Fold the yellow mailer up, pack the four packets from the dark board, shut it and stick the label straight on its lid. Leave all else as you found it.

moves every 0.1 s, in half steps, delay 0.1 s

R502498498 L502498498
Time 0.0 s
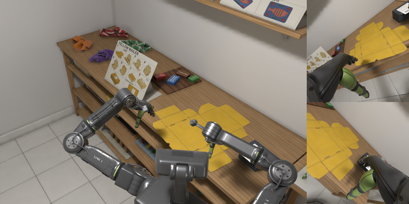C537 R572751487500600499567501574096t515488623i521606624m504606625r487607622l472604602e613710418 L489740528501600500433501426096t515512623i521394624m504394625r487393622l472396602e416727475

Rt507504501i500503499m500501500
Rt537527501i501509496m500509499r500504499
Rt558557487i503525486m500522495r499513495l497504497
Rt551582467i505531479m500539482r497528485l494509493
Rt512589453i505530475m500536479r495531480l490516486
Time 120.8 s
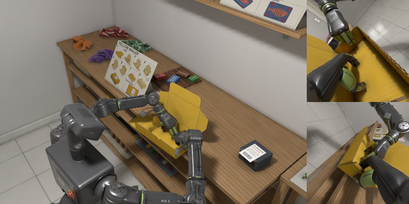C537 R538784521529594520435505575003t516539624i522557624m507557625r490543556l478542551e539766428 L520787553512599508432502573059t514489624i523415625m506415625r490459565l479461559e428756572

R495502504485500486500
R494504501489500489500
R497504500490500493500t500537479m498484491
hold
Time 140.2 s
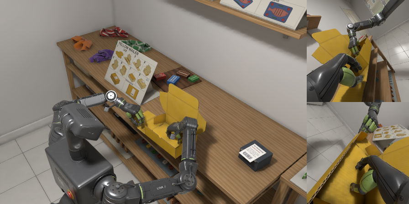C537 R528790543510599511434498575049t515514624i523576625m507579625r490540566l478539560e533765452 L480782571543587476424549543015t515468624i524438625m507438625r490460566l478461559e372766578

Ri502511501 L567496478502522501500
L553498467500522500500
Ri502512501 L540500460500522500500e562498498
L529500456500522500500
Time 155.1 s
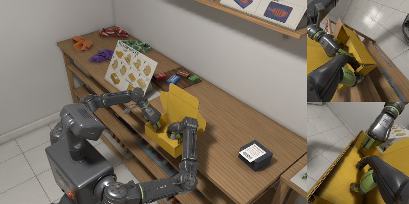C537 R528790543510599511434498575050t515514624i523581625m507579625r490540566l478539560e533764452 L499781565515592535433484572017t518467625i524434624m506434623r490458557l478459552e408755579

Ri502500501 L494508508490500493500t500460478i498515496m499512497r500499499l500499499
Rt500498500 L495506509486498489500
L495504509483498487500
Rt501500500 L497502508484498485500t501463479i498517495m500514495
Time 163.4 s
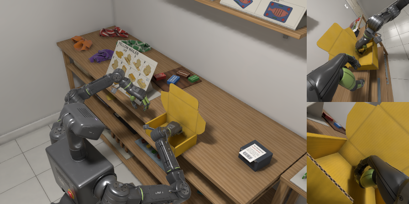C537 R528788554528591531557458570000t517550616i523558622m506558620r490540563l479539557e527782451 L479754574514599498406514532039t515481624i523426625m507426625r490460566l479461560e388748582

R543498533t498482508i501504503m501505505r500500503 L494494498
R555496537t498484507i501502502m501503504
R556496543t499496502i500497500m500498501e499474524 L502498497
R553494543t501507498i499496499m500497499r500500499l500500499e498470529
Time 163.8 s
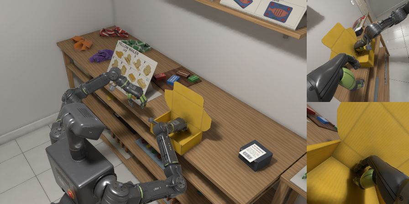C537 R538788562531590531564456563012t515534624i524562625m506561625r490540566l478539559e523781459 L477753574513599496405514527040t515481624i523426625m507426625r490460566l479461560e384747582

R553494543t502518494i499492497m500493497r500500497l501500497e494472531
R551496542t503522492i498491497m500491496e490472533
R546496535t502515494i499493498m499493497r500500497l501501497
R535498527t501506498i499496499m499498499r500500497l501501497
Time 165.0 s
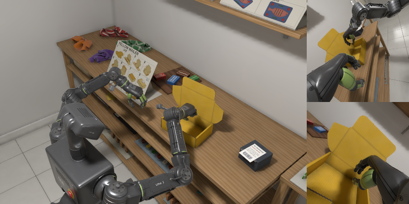C537 R546761557526592530556460573018t515530625i524563626m506563625r491540565l479539559e529765460 L477753575513599496405514527040t515481624i523426625m507426625r490460566l479461560e384747582

R486462393477440513500e537478422
R486464393477438513500
R488472417483452509500
R492484458491476505500
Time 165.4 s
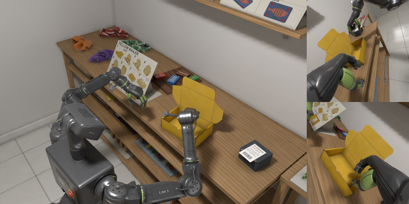C537 R543754535507597523524476594025t515527624i524567625m506567625r491540565l479539560e537760444 L477753574513599496405514527040t515481624i523426625m507426625r490460566l479461560e384747582

hold
R498500499499498502500
hold
R500498497
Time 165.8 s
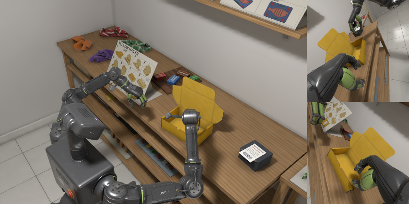C537 R542753533504598521518479596025t515527624i524567625m506567625r491540565l479539560e538759442 L477753574513599496405514527040t515481624i523426625m507426625r490460566l479461560e384747582

hold
hold
R500498497 L498496496
R501498496
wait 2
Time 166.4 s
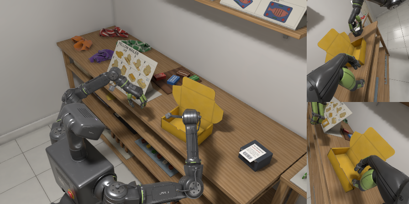C537 R543753532504598520518479596025t515527624i524567625m506567625r491540565l479539560e538759442 L477753574513599496405514527040t515481624i523426625m507426625r490460566l479461560e384747582

hold
R510478477499486492500t500494500i500506500m500506500
R524458455496470482500i500505500
R535442438495460476500t500492500i500507500m500508500
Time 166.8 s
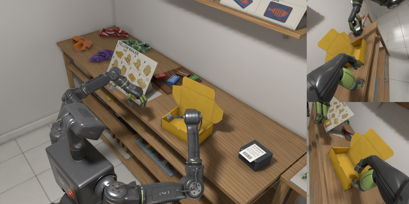C537 R544750530507598520510479597030t515525624i524570626m506569625r491540565l479539560e538758441 L477753574513599496405514527040t515481624i523426625m507426625r490460566l479461560e384747582

R537436432494454475500m500504500
R536434430494452472500t500494500i500506500m500505500
R535434431494452472500m500504500
R538434431494452472500t500494500i500506500m500506500
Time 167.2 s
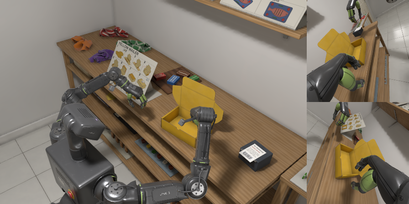C537 R553737515519596520473485595044t515517624i524576626m506576625r491540565l479539560e540749436 L477753574513599496405514527040t515481624i523426625m507426625r490460566l479461560e384747582

R537436432494454472500m500504500
R532444439494458475500
R527452448496464479500e495440484
R516470469497478488500
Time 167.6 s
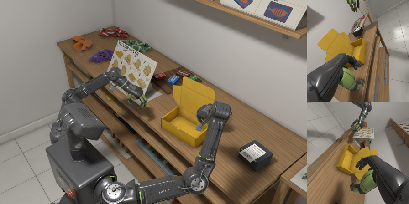C537 R561724502530592525442497581053t515513624i524581626m506581625r491540565l479539560e539737434 L477753574513599496405514527040t515481624i523426625m507426625r490460566l479461560e384747582

R505488486
hold
hold
hold
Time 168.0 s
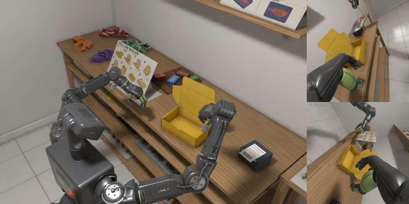C537 R563722500531591526437500578054t515512624i524581626m506581625r491540565l479539560e539732432 L477753574513599496405514527040t515481624i523426625m507426625r490460566l479461560e384747582

hold
R497494498 L500492497
R498482499e500484500 L500482497e500482500
R498464499e501466498 L498466499e497464500
R498450499e500454500 L498450499e497452500
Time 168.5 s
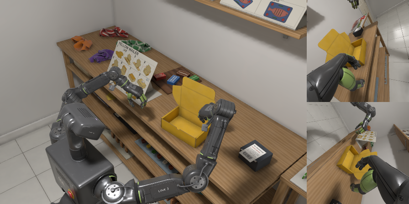C537 R563720500531592525437500578054t515512624i524581626m506581625r491540565l479539560e539731432 L477752574513599496405514527040t515481624i523426625m507426625r490460566l479461560e384746582

R498446499e499450502 L498444499e503450500
R498442499e498446503 L498442499e504450501
R497446498e498450503 L498446499e503452500
R497456498e500458500 L498456499e500458500
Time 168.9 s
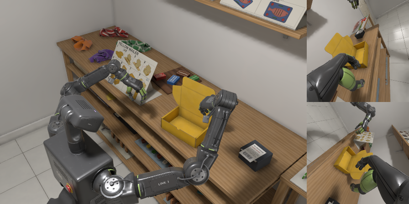C537 R563707500532591526437500578054t515512624i524581626m506581625r491540565l479539560e538717432 L477739574513599496405514527040t515481624i523426625m507426625r490460566l479461560e384732582

R500466497e502468497 L500466497e497464500
R500480497e502482497 L500480497e496476499
Re501494498
hold
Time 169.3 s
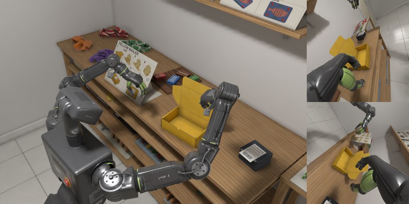C537 R563702500532591525437500578054t515512624i524581626m506581625r491540565l479539560e539712431 L477733574513599496405514527040t515481624i523426625m507426625r490460566l479461560e384726582

hold
hold
R498496499
B501502500
B504505502
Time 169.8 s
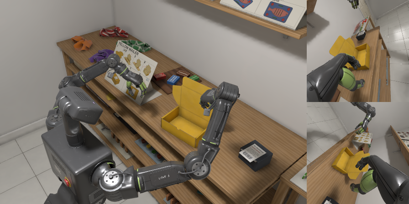C537 R563701500531591525437500578054t515512624i524581626m506581625r491540565l479539560e539712432 L477733574513599496405514527040t515481624i523426625m507426625r490460566l479461560e384727582

L497498500 B508511504
B512517506
B515523508
B519527510
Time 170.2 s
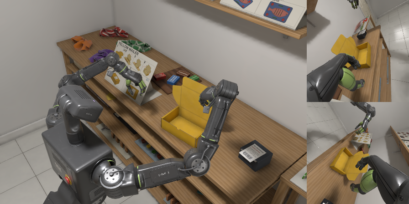C537 R562702508531591526436500577054t515512624i524581626m506581625r491540565l479539560e538712442 L475733581513599497404514526040t515481624i523426625m507426625r490460566l479461560e381727590

B522532511
B525537513
B528542515
B531546516
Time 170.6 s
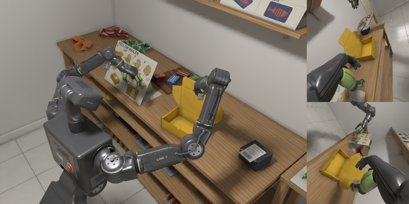C537 R557702531530591527433500574054t515512624i524581626m506581625r491540565l479539560e536712466 L468733601513599497403514522040t515481624i523426625m507426625r490460566l479461560e373727607

B534549517
B536552518
B537555519
B538557520
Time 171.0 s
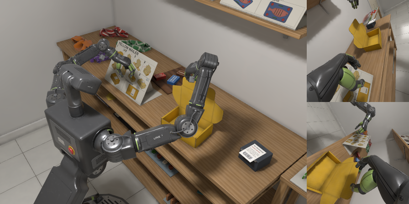C537 R550702560529591528430500571054t515512624i524581626m506581625r491540565l479539560e533712490 L458733626514599497403514518040t515481624i523426625m507426625r490460566l479461560e364727625

B539558521
B540559521
B541560521
B541561521
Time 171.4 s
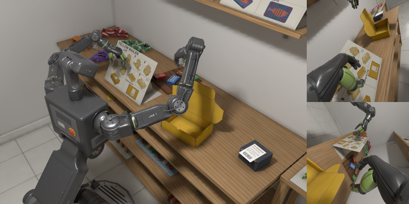C537 R537701603527591530425500566054t515512624i524581626m506581625r491540565l479539560e524712537 L440733662514599498402514511040t515481624i523426625m507426625r490460566l479461560e345726658

B540560521
B539559521
B539557520
B537555519
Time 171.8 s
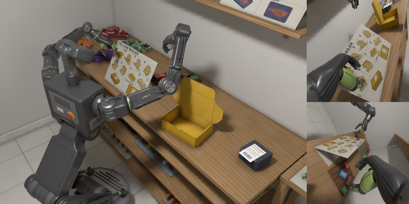C537 R525702637525591532421500562054t515512624i524581626m506581625r491540565l479539560e516712565 L425733691514599499401514505040t515481624i523426625m507426625r490460566l479461560e332726678

B535552518
B533549517
B531546516
B529542515
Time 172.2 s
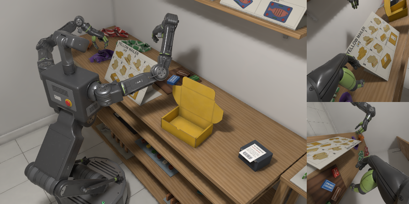C537 R510701670523591533418500558054t515512624i524581626m506581625r491540565l479539560e506712598 L407733718514599500401514500040t515481624i523426625m507426625r490460566l479461560e315726700

B526537514
B523533512
B519528510
B516523508
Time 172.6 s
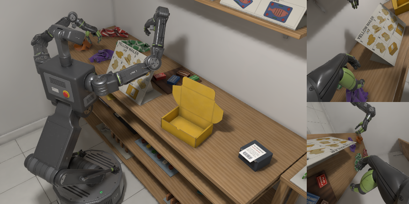C537 R498701694522591534416500554054t515512624i524581626m506581625r491540565l479539560e497712622 L393733738514599500401514495040t515481624i523426625m507426625r490460566l479461560e302726716

B512517506
B508512504
B504506502
hold
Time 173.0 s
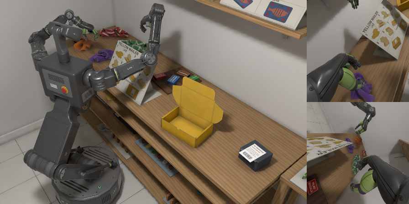C537 R492701705521591534415500552054t515512624i524581626m506581625r491540565l479539560e493712633 L387733747514599501401514494040t515481624i523426625m507426625r490460566l479461560e296726723

hold
E497500
E481498
E452494
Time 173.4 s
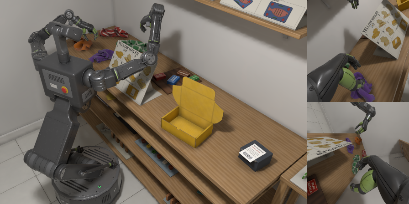C537 R493701705521591535415500552054t515512624i524581626m506581625r491540565l479539560e492712633 L387733747514599501401514494040t515481624i523426625m507426625r490460566l479461560e296726724

E418490
E393487
E385486
E396487
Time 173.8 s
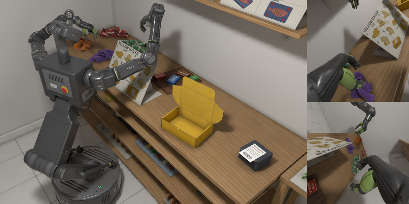C537 R492701706521591534415500552054t515512624i524581626m506581625r491540565l479539560e492712633 L387733747514599501401514494040t515481624i523426625m507426625r490460566l479461560e296726724

E425490
hold
hold
hold
